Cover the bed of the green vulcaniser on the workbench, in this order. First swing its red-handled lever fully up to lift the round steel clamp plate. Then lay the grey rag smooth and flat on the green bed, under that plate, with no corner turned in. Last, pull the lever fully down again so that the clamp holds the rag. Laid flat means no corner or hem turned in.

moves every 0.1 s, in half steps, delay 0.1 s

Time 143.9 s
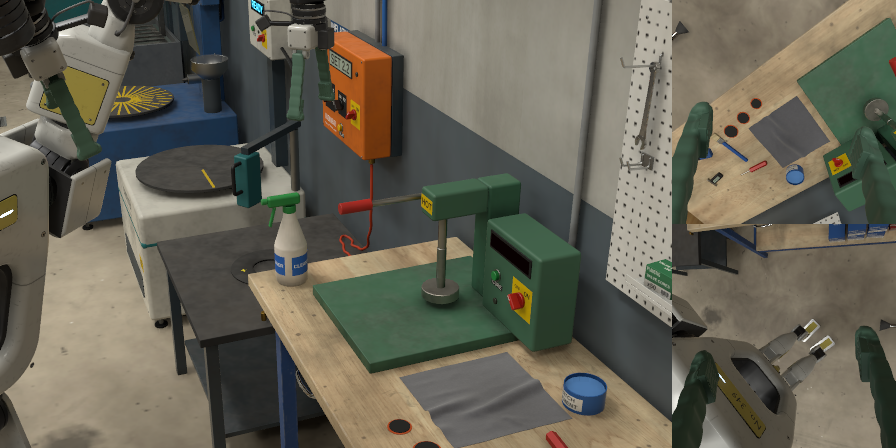C524 R405603562512591540551529419124e333570511 L488631674500600500541500591124e407574676

hold
L506508506500496500500
L515520514500492500500e520512502
L527538525498484499500e530518504
L537554540496474500500e538524506
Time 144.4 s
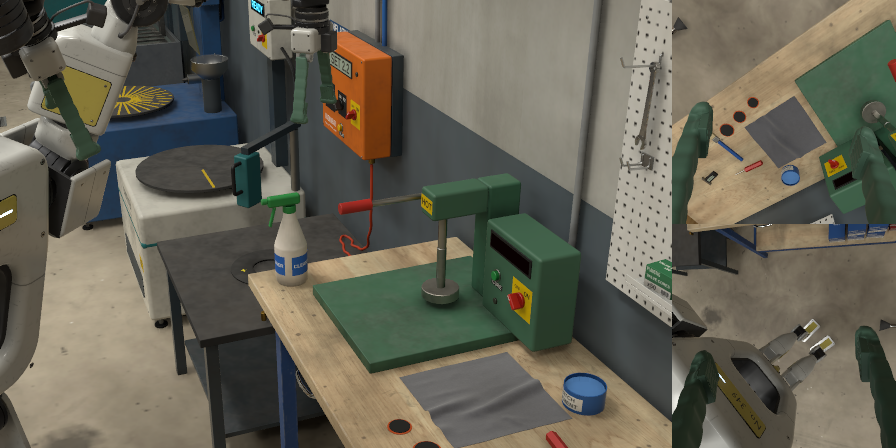C524 R405603562512591540551529419124e333570511 L490634676500600500537500593124e409575676

L534560548493468500500e537526512
L528560551491466499500e530524516
L523548548489464498500
L516538544489464498500
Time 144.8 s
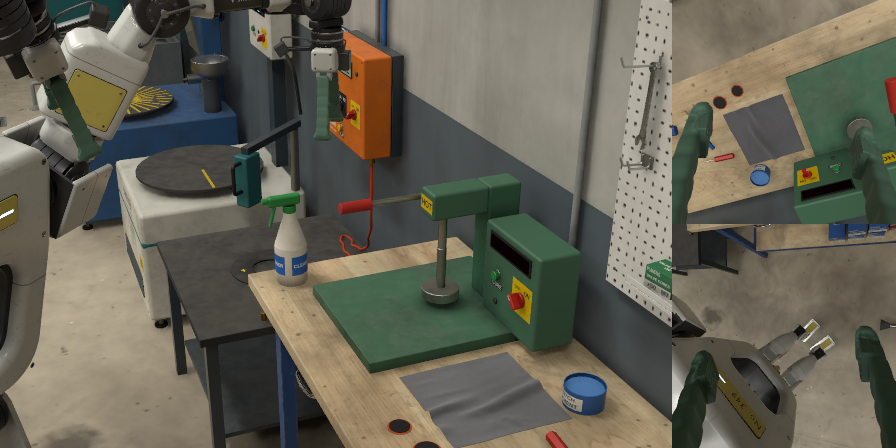C524 R405603562512591540551529419124e334570511 L496647686501600494514506599124e416580679

L513536540488466500500
L513534538487466499500e513518533
L514532539487466499500e508514530
L513530538487466499500e502510529
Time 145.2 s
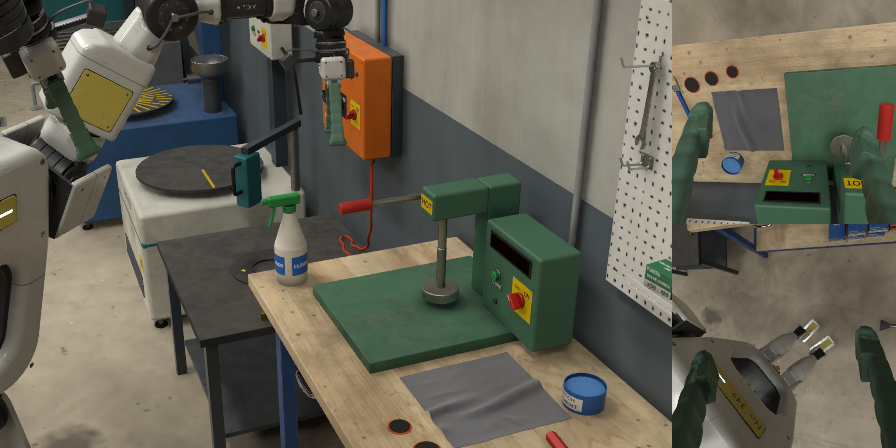C524 R405603562512591540551529419124e333570511 L499655695504599485487515598124e419584686

L512526535487466499500
L508524533487466499500
L509520531485466498500e505514526
L509522531485466498500e511518525
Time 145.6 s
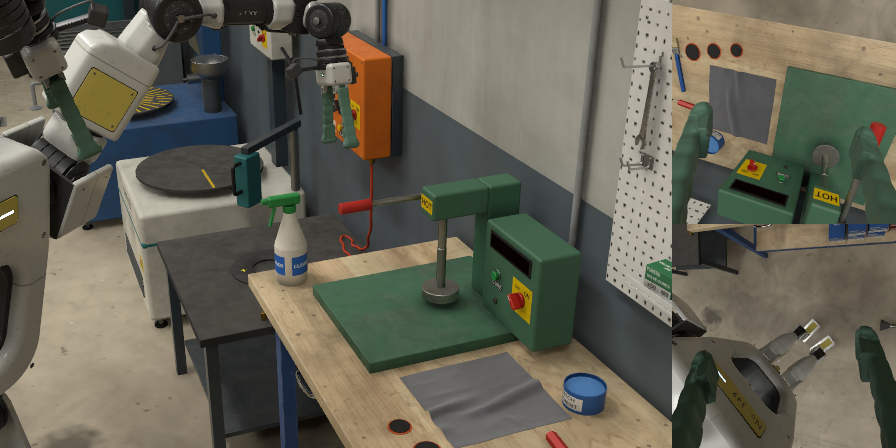C524 R405602562512591540551529419124e334570510 L501660703509597476463525589124e419586693

L512524530485468498500
L513522529485468498500
L510522529485466498500e500510523
L511520528485466498500e501510517
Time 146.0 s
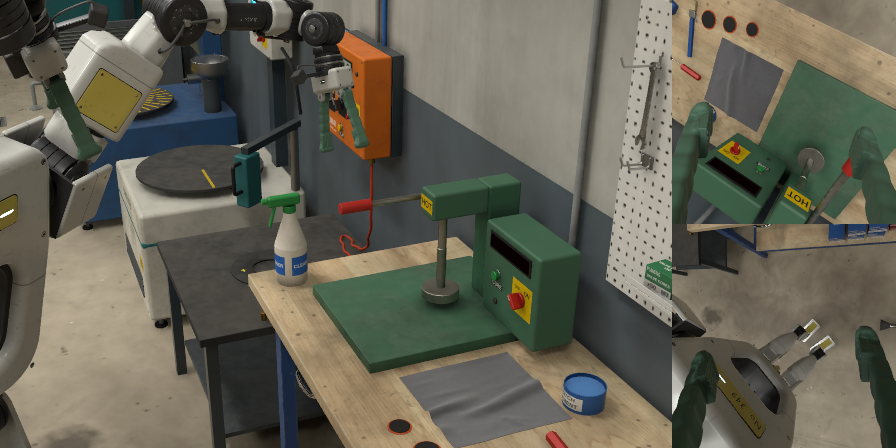C524 R405603562512591540551529419124e333570511 L504665709518593469443536574124e420589699

L510520527485466498500e504510514
L510520527485466498500e502508513
L511518525485466498500
L510520527485466498500e501506510
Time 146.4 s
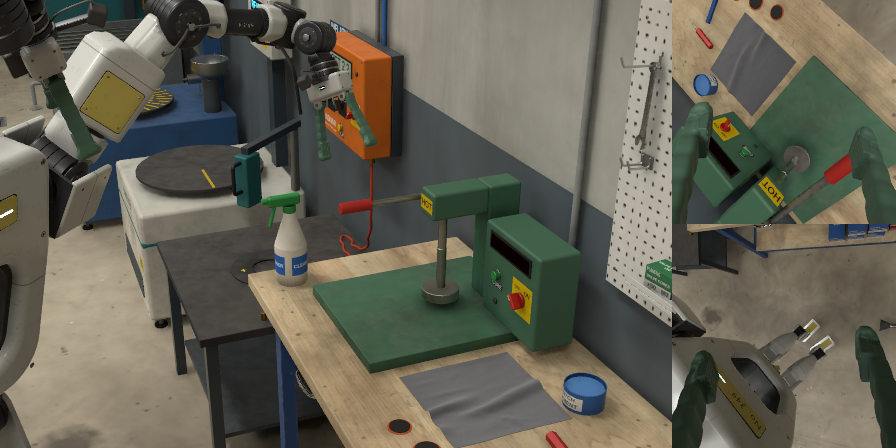C524 R405602562512591540551529419124e333570511 L506669715528589464427544552124e420591703

L508518526485468498500e503506507
L509518524487468499500e501504505
L509516524487466499500e503502499
L507518523484466500500e502502497
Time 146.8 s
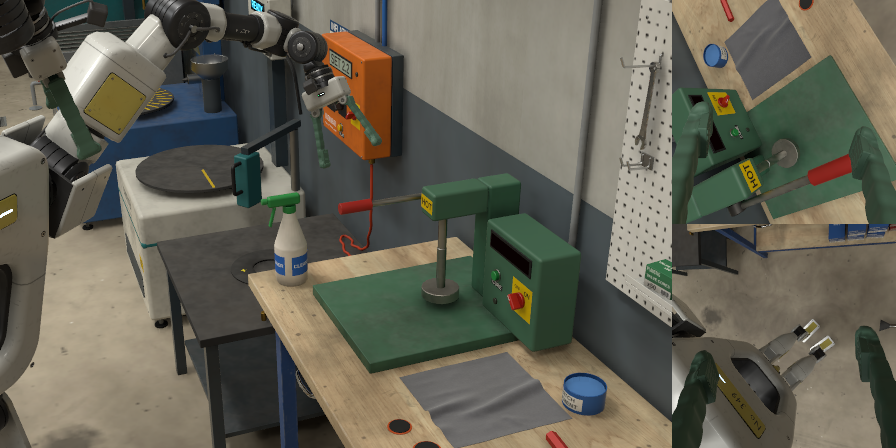C524 R405602562512591540551529419124e333570511 L508674721538585462417549527124e420592705

L507514520485466498500e503500495
L506514522487466499495e506500490
L507512520487466499500e503498490
L507512520486466501491e507500488
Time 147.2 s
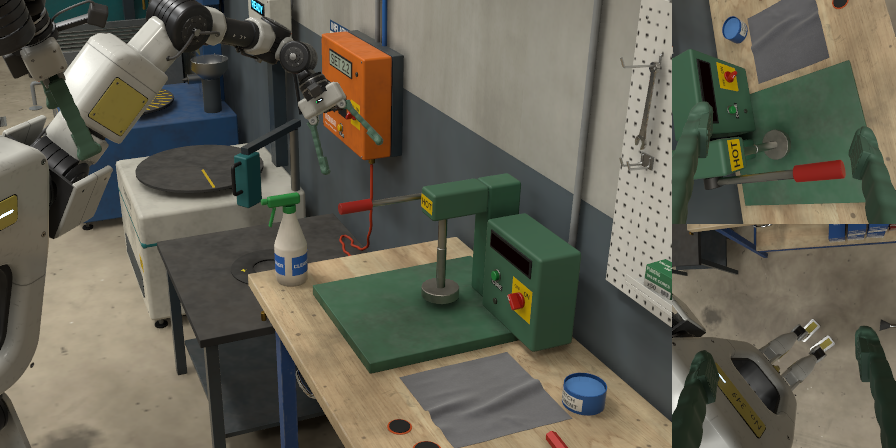C524 R405603562512591540551529419124e333570511 L509677726548580464414551499124e421593704

L505512519486466501500e509500485
L503510518487466499496e506498485
L503510518487466499500e506498482
L504508516486466501496e512500477
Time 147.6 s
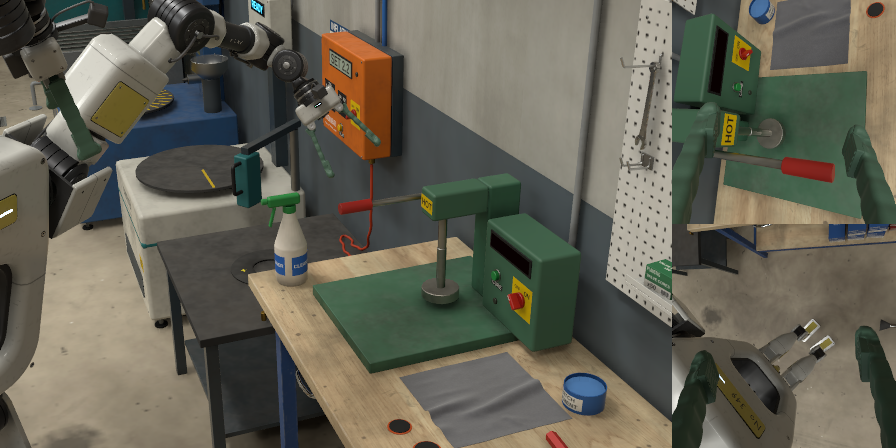C524 R405603562512591540551529419124e333570511 L510679730557576469418550472112e422593701

L504508516486466501500e512500477
L502506515487466499496
L500508516487466499500
L501504517486466501497e508498475
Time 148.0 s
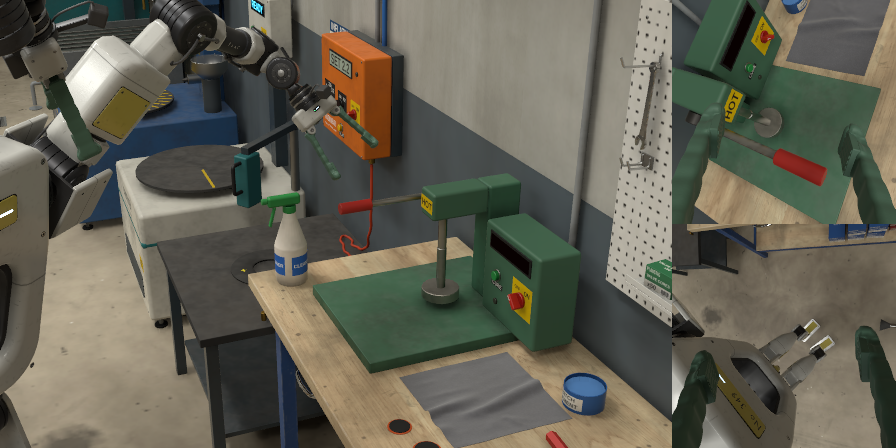C524 R405603562512591540551529419124e334570511 L511681734564573477429546446104e424592697

L502504515486466501500e516504470
L505506512486466501496
L505504512487466499500
L502504513485468498496
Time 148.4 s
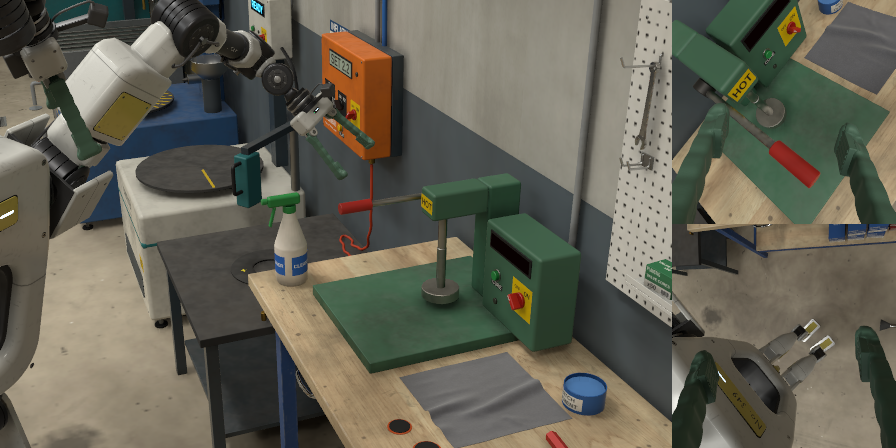C524 R405603562512591540551529419124e334570510 L511682737569571486446538425097e426592692

L500506512484468500500e506498478
L500508512486466501497e517506464
L503508511486466501500e514504464
L504510509486466501496e506500474
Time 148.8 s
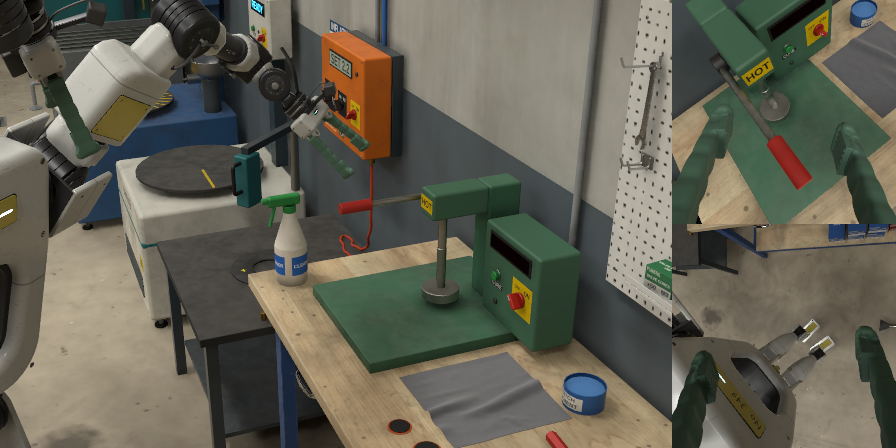C524 R405602563512591540551529419124e333570511 L511683739572569496467529410090e427591687

L506502510485466498500
L500508512487466499496
L500506512487466499500
L499508509487466499497
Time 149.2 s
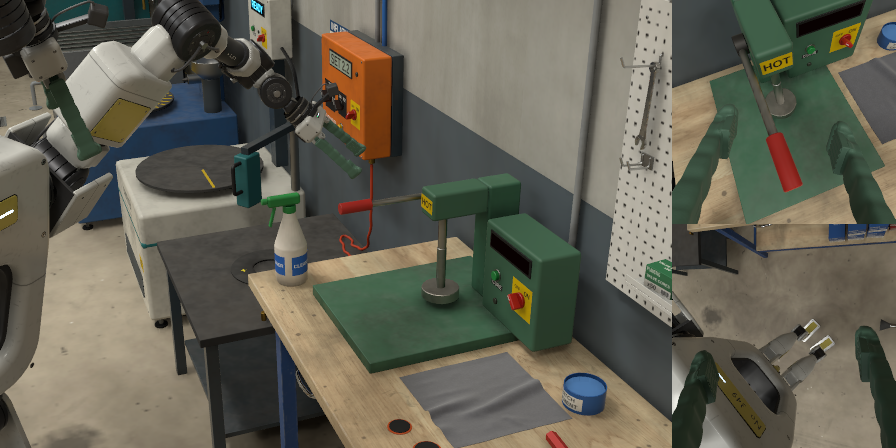C524 R405602562512591540551529419124e334570511 L512685742572569506491518402083e428591682

L501508510485466498500
L501506510487466499496
L501506510487466499500
L501504510488468497500
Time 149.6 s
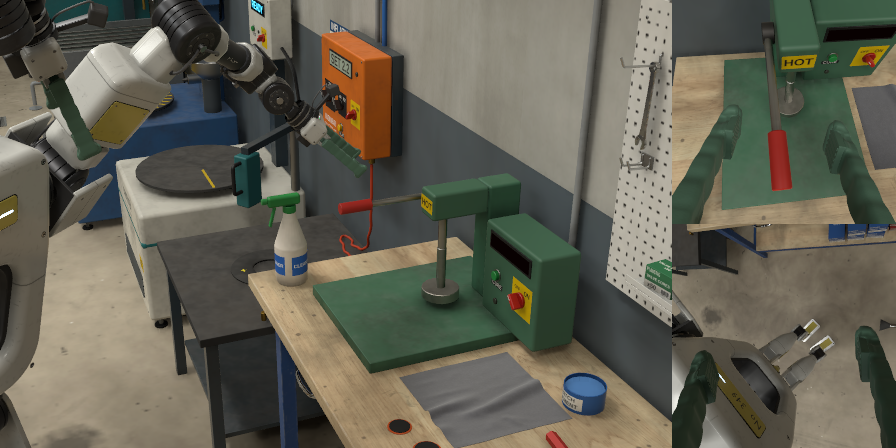C524 R405603562512591540551529419124e333570511 L512686744570569517517507402076e429591676

L499502509492474498500
L499502506494480499500e499498486
L499502502496488500500
L499500502
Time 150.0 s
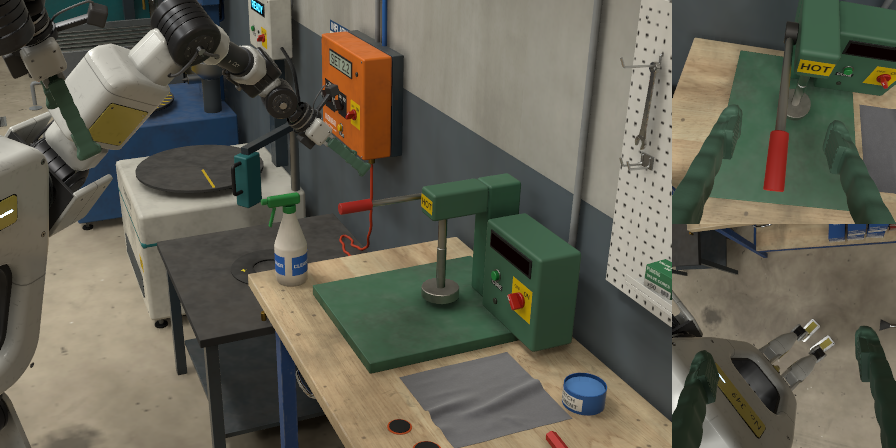C524 R405602562512591540551529419124e333570511 L512687745568569525534500406076e430591672

hold
hold
L500504500500500500493
L498520499499500502500
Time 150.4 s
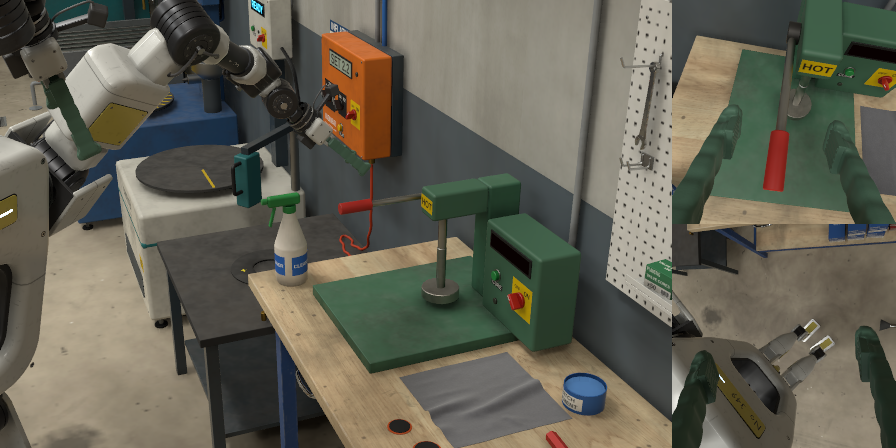C524 R405603562512591540551529419124e333570511 L512687746567570525535500406076e429591671

L497540498500500504484
L497560498499500506500
L496574495498500508500e527532514
L498570496
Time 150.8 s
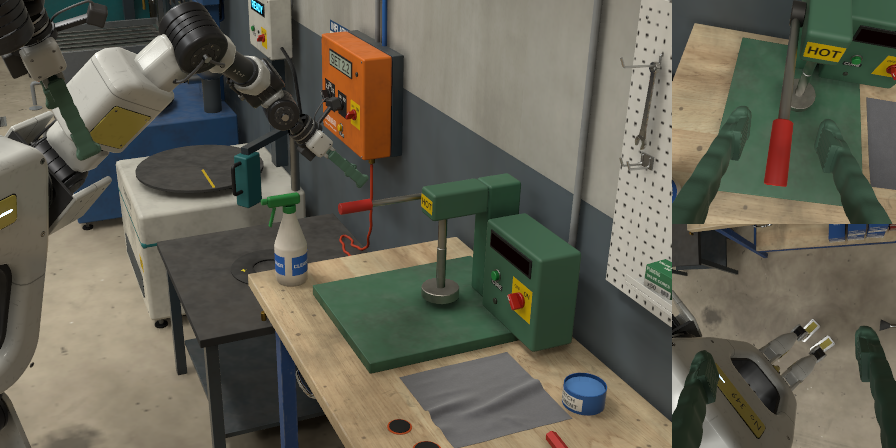C524 R405603562512591540551529419124e333570511 L511697745565572524535500406060e433595672

L498558499
L497548501
L497542501
L500530500
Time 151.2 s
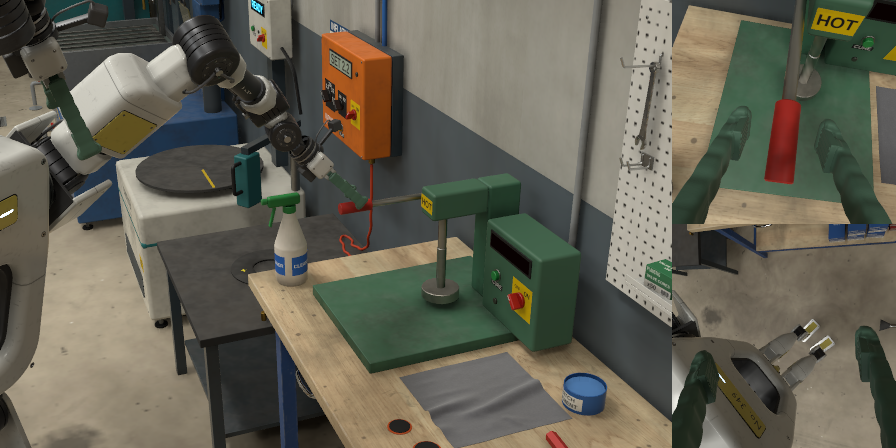C524 R405602562512591540551529419124e333570511 L511709745564573524535500406060e438601675

L500520500
hold
hold
hold
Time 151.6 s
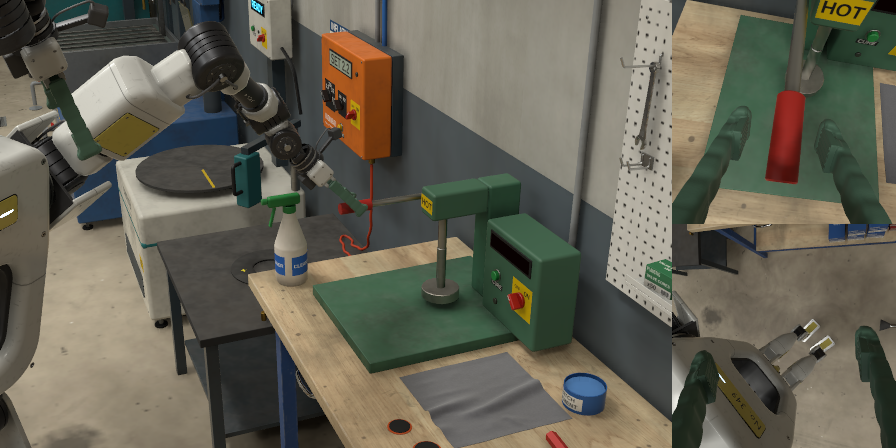C524 R405603562512591540551529419124e333570511 L511713745564573524535500406060e440604675

L501500498500500500462
hold
hold
hold
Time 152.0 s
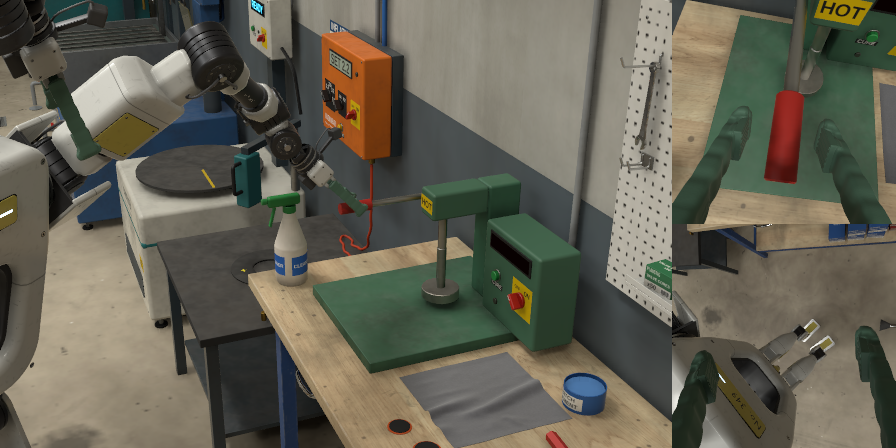C524 R405603562512591540551529419124e333570511 L511713745564573524535500406055e440604675

hold
hold
hold
hold
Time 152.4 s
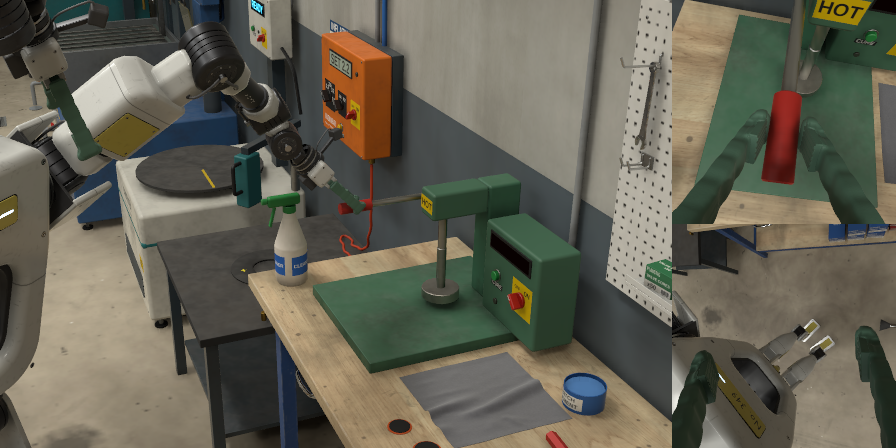C524 R405603562512591540551529419124e333570511 L511713744564573524535500406027e440604675

L497498505500500500493
hold
hold
L497498505500500500504
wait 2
L498488503
L499474502501500498500
L503448502502500497500e479470497
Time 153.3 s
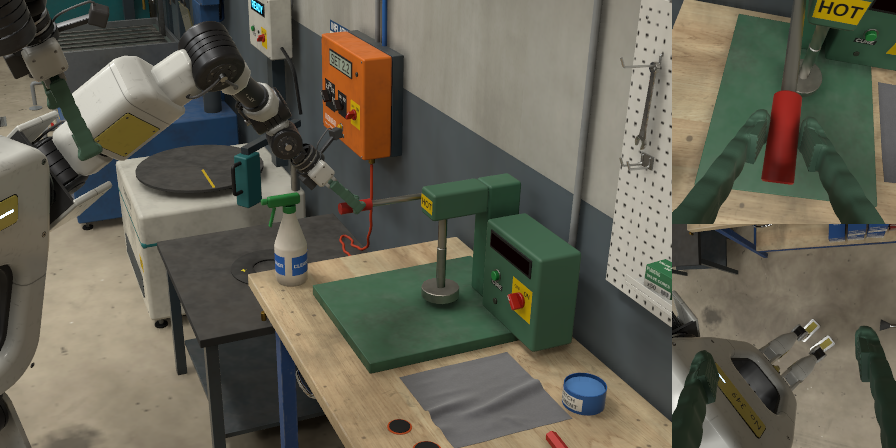C524 R405603562512591540551529419124e333570511 L511713744563574523535500406027e440604675

L507428504503500495500
L515412506501500494500
L521408508501500494500
L531406511504500493500
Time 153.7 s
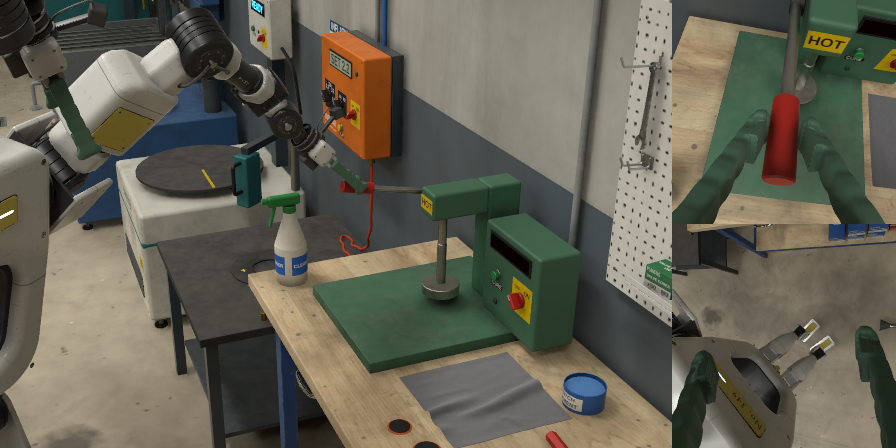C524 R405602562512591540551529419124e333570510 L513698745565572524535499406027e435597674

L538406514504500493500e476472497
L548408517502500492500e480478507
L553414520502500492500e484484511
L559422521504500493500
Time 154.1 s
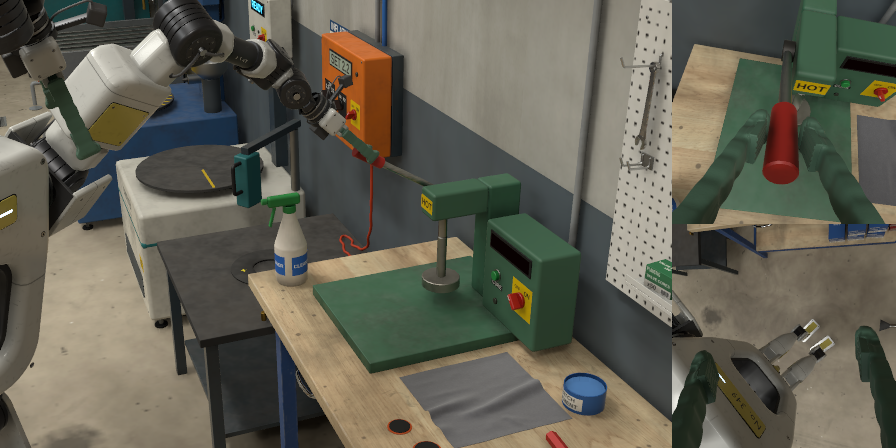C524 R405602562512591540551529419124e333570511 L520680748567570525535500406027e430592673

L567426524505500491500
L575434526503500490500
L579440528502500492500
L582448530502500492500
